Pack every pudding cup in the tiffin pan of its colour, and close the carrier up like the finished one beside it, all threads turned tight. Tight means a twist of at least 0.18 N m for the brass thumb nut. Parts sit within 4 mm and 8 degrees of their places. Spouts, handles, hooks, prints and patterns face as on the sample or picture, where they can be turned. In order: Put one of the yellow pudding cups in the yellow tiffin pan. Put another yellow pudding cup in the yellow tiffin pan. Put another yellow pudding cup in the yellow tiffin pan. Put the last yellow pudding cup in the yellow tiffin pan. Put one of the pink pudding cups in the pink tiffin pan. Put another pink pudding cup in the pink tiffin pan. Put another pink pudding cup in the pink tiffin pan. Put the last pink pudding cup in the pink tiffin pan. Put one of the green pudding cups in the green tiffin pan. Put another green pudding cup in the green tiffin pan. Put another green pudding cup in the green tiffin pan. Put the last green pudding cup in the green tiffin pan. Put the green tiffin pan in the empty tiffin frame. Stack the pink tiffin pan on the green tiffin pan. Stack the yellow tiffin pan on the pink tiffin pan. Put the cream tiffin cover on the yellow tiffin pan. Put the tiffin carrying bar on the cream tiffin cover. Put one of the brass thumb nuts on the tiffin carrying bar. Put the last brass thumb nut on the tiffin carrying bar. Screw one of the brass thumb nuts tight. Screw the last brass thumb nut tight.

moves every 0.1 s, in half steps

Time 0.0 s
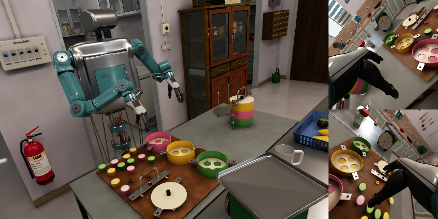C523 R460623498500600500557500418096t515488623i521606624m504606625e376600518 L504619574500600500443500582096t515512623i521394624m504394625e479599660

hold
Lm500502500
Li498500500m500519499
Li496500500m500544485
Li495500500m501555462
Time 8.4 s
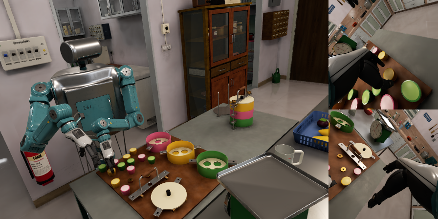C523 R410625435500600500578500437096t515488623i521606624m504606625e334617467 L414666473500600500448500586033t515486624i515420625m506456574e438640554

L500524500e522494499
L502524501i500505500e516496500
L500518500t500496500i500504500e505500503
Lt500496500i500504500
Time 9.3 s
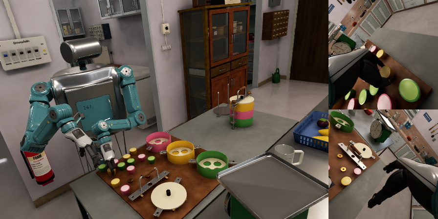C523 R410625435499600500578500437096t515488623i521606624m504606625e334617467 L414670473500600500448500586023t515479624i515427625m506456573e440639554

L518428505500498500500t500489498i501511498m500500497
L539416513500496500500m500500497
L575432527500494500500m500500497
L604458536500492500500m500500497e569496528
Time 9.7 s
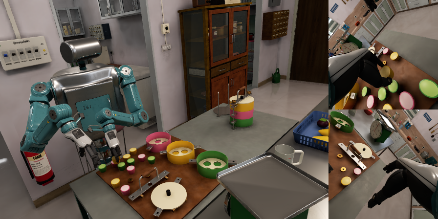C523 R410625435500600500578500437096t515488623i521606624m504606625e334617467 L425654477500600500445500584022t515479624i515427625m506456569e445637553

L619480542500492500500
L623492543501494498500m500500497
L625500544501494498500
L625500544500492500500m500500497
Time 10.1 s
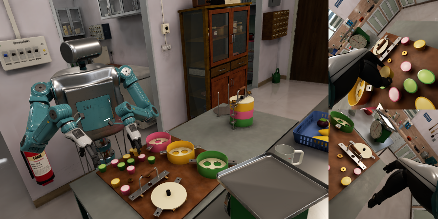C523 R410625435500600500578500437096t515488623i521606624m504606625e334617467 L451652487500600500441500581022t515479624i515427625m506456565e461637565

L622500544500492500500e564484569
L622502544503492499500
L623500543501492498500m500499498
L623500543500494500500
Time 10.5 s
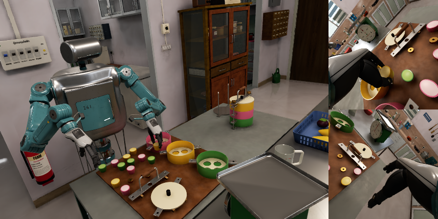C523 R410625435500600500578500437096t515488623i521606624m504606625e333617467 L478652496500600500437500578022t515479624i515427625m506456563e474633579

L624500545500494500500
L622502544500492500500
L611506540501492498500
L596510534501494498500
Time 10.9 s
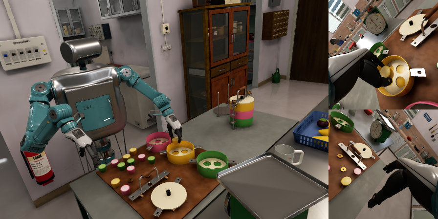C523 R410625435500600500578500437096t515488623i521606624m504606625e334617467 L502653505500600500433500574023t515479624i515427625m506455562e481627592

L569518524
L542522515498496499500
L519514506
L505504503
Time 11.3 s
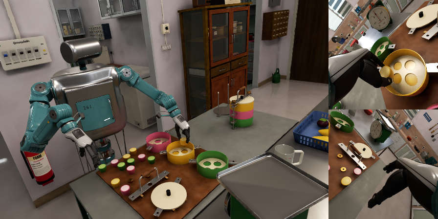C523 R410625435500600500578500437096t515488623i521606624m504606625e334617467 L510656508500600500432500573023t515479624i515427625m506455562e483626596

L500500500
hold
L498504499
L497524501
L497544501
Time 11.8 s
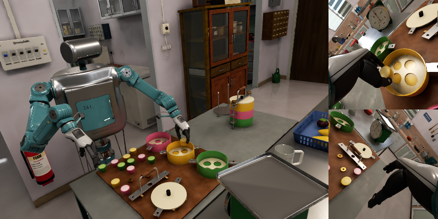C523 R410625435500600500578500437096t515488623i521606624m504606625e334617467 L510658508500600500432500573023t515479624i515427625m506455562e482626596

L497554501
L500552500
L500540500
L499528502
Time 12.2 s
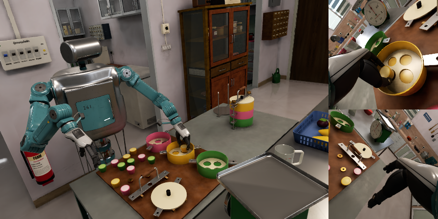C523 R410625435500600500578500437096t515488623i521606624m504606625e334617467 L510668508500600500432500573023t515479624i515427625m506455562e479629597

L500514500
hold
L500500500502502501500
hold
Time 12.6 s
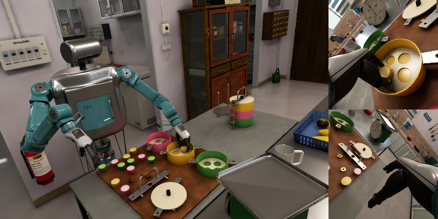C523 R410625435500600500578500437096t515488623i521606624m504606625e334617467 L510670508500600500432500573023t515479624i515427625m506455562e479630597

L500500500500500500500
hold
hold
R500496500 Lt500492499i501508499
R500492500 L500498500t500497500i500503500
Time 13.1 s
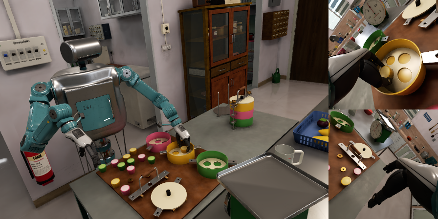C523 R410624435499600500578500437096t515488623i521606624m504606625e334617467 L510670508500600500432500573023t515479624i515427625m506455562e479630597

R500488500 L500494500t500501500i500499500
R500488500 L500486500t500501500i500499500
R500486500 L500468500t500502500i500498500
R500486500 L495454497t500502500i500498500e516484496
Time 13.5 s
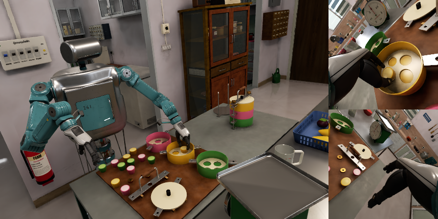C523 R410622435500600500578500437096t515488623i521606624m504606625e334616466 L510665508500600500432500573026t515481624i515425625m506455562e480629597

R500484500 L467454477t500506500i500495500m500501502
R501482498 L434466455i500495500m500501506
R499480497 L407480440m500500507
R498478499 L396490432500502500500m500500506
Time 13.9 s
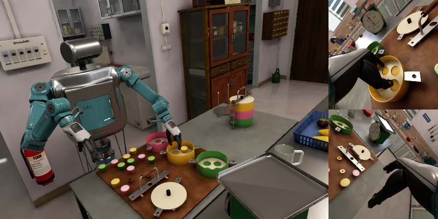C523 R410618435499600500578501437096t515488623i521606624m504606625e336613465 L495659498500600500432500573033t515486624i515420625m506456568e478630589

R500476500 L393496430m500500506
R500476500 L393500430
R499478497 L393500430m500500503
R499478497 L393500430500502500500
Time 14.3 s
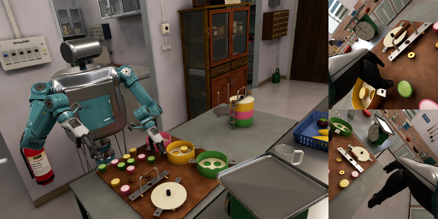C523 R410613435499600500578500437096t515488623i521606624m504606625e337611464 L475659485500600500433500574033t515486624i515420625m506456573e468635571

R500480500 L392500431m500500501e448502422
R500480500 L392500431
R500482500 L395500431
R500484500 L395500431499502502500
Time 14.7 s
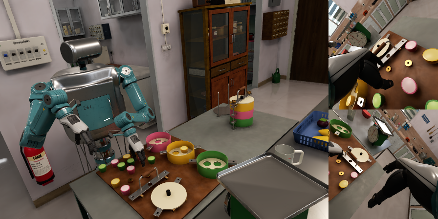C523 R410609435499600500578500437096t515488623i521606624m504606625e338608463 L449659468500600500433500574033t515486624i515420625m506456574e455635555

R500486500 L392502431e437476429
R501488498 L394504432e457458427
R501490498 L406512439500502500500e472448431
R500492500 L423520449e478450441
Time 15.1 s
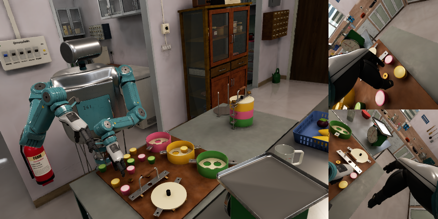C523 R410606435499600500578500437096t515488623i521606624m504606625e339606462 L428661454500600501434500575033t515486624i515420625m506456574e445627539

R500494500 L453530469e489468466
R500494500 L482534487e502486488
L498524499e507496500
hold
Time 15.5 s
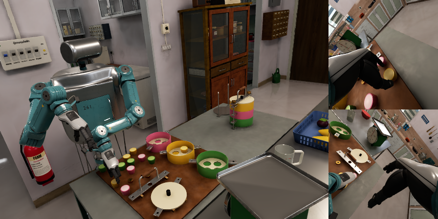C523 R410605435499600500578500437096t515488623i521606624m504606625e340606462 L424666452500600500434500575033t515486624i515420625m506456574e444622534

hold
hold
L500514500t500495500i500505500e504498500
L500526500e508494498
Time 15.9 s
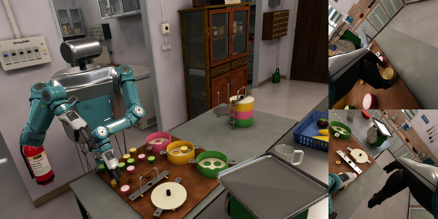C523 R410605435500600500578500437096t515488623i521606624m504606625e340606462 L424668452500600500434500575030t515485624i515422625m506456574e444622535

L500526500t500495500i500505500e508492498
L500518500t500496500i500505500e505494499
Lt500496500i500505500e503498499
Lt500496500i500505500
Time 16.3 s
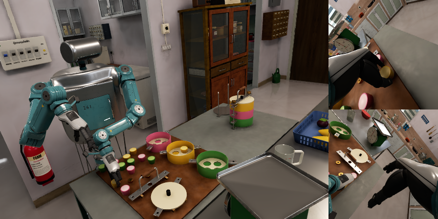C523 R410605435499600500578500437096t515488623i521606624m504606625e340606462 L424671452500600500434500575024t515481625i515427626m506456574e445621534

Lt500498499i500503499
L500498500t501494499i501506499m500500498
L500480500t501490498i501510498m500500497e511486493
L502458501m500500497e526472487
L520438509t501489498i501511498m500500497e544466491
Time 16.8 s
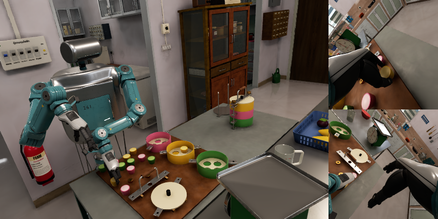C523 R410605435500600500578500437096t515488623i521606624m504606625e340606462 L424667452500600500434500575023t515480624i515428625m506456571e448618533

L541432521500498500500m500500497e559474506
L570446538m500500497e575488529
L594470554m500500497e588500552
L606488561e585512569
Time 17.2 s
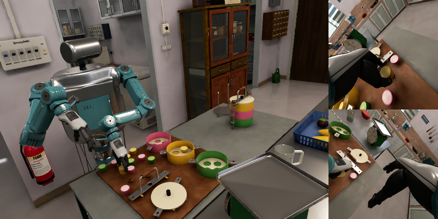C523 R410605435500600500578500437096t515488623i521606624m504606625e340606462 L438656459500600500434500575022t515480624i515428625m506456568e463615538

L608498562m500500497
L609502560501498498500
L609500560m500500497
L609500560
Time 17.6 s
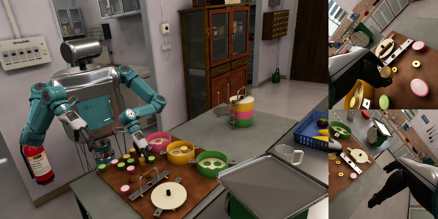C523 R410605435500600500578500437096t515488623i521606624m504606625e340606462 L461656472500600500433500574022t515480624i515428625m506456565e479617555

L609500560502498501500e560480585
L609502560m500499499e554474584
L604502560e547472582
L595500555500498500500
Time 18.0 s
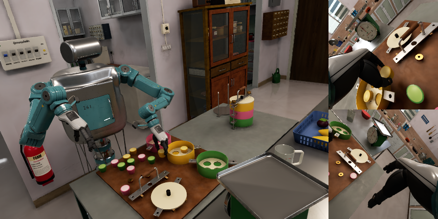C523 R410605435500600500578500437096t515488623i521606624m504606625e339606462 L484656485500600500433500574023t515480624i515428625m506455563e491612573

L584500546
L565500535
L545500526
L523498513
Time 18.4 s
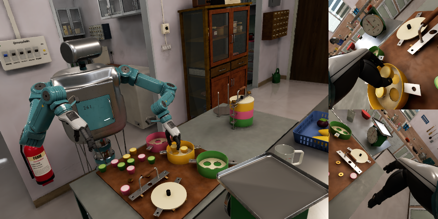C523 R410605435500600500578500437096t515488623i521606624m504606625e340606462 L498656493500600500432500573023t515480624i515428625m506455563e495608584

L507500504
hold
hold
L500524500
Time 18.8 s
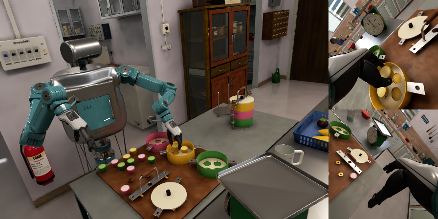C523 R410605435500600500578500437096t515488623i521606624m504606625e340606462 L499656494500600500432500573023t515480624i515428625m506455563e495608585

L500546500
L499556502
L498552499
L500542500
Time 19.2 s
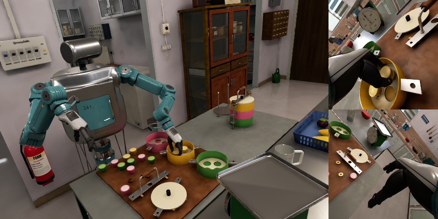C523 R410605435499600500578500437096t515488623i521606624m504606625e340606462 L499668494500600500432500573023t515480624i515428625m506455563e493612585

L500528500
L500514500
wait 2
L500498500t500492499i501508499
L500496500t500497500i500503500
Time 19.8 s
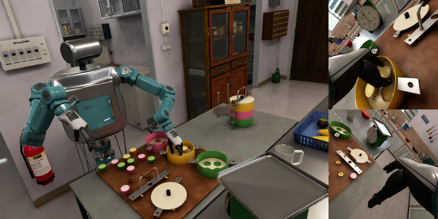C523 R410605435500600500578500437096t515488623i521606624m504606625e340606462 L499670494500600500432500573023t515480624i515428625m506455563e492613584

L500494500t500501500i500499500
L500488500t500501500i500499500
L500470500t500502500i500498500e509482500
L495450501500502500500t500502500i500498500
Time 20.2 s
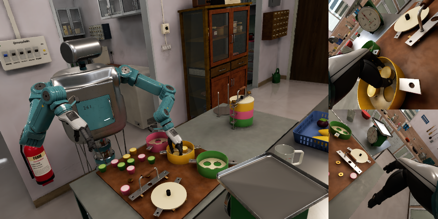C523 R410605435500600500578500437096t515488623i521606624m504606625e340606462 L499667494500600500432500573026t515481624i515426626m506455563e493612585

L468442504500514500500t500506500i500494500m500501502
L433444508500530500500t500505500i500494500m500501506
L402460511500538500500m500502507
L385480512500542500500m500501507
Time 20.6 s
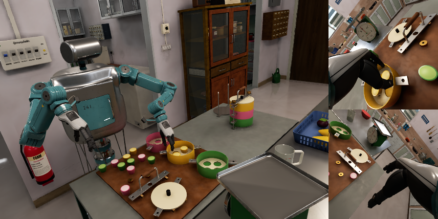C523 R410605435499600500578500437096t515488623i521606624m504606625e339606462 L486656495500600500446501584033t515486624i515420626m506457568e495608587

L375494514502544501500m500500505
L374500515502542501500m500499504e495512485
L374500515502542501500
L375500514499542502500
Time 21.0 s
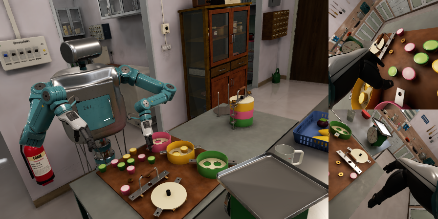C523 R410605435499600500578501437096t515488623i521606624m504606625e340606462 L459655498500600500475500597034t515487624i515420626m506456574e493611584

L375504514499544502500
L379514514500542500500
L396528512502538501500
L419542509502532501500
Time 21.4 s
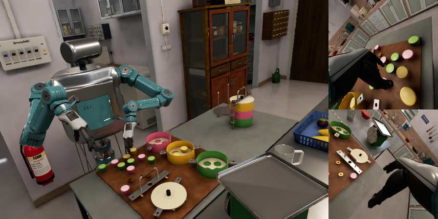C523 R410605435499600500578500437096t515488623i521606624m504606625e340606462 L437657501500600500502500600034t515487624i515420626m506456574e488618577

L456546505500522500500
L483542502
L497526501499502502500
hold
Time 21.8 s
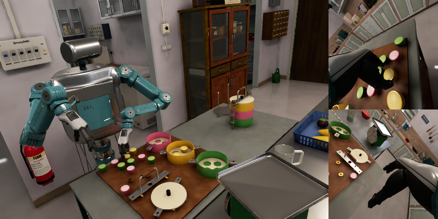C523 R410605435499600500578500437096t515488623i521606624m504606625e340606462 L428666502500600500515500599034t515487624i515420626m506456574e485622577

hold
hold
hold
L501512498t500497500i500503500e503496499
L501524498t500495500i500505500e499500502
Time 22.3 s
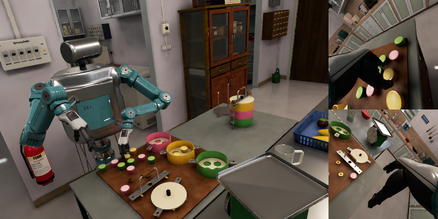C523 R410605435500600500578500437096t515488623i521606624m504606625e340606462 L428666502500600500515500599034t515487624i515420626m506456574e485621577

L500524500i500505500
L499518502502502501500t500496500i500506500
L500510500t500496500i500506500
Lt500496500i500506500
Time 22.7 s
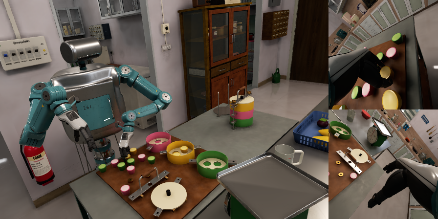C523 R410605435500600500578500437096t515488623i521606624m504606625e340606462 L429671502500600500516500599025t515482624i515427626m506456574e485622578

Lt501500500i500502500
L500496500t501496499i501505499
L500478500t500492499i501509498m500500497
L503456499t500489498i501511497
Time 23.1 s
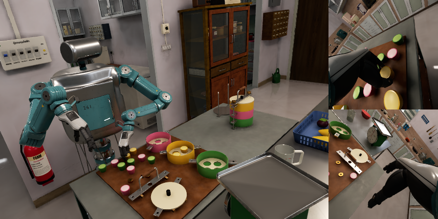C523 R410605435499600500578500437096t515488623i521606624m504606625e340606462 L429668502500600500516500599023t515481624i515429625m506456572e485621577

L515432497500506500500i501510498m500500497
L534420497500512500500t501488498i501511498m500500497
L570432494500516500500m500500497
L601454493500520500500m500500497
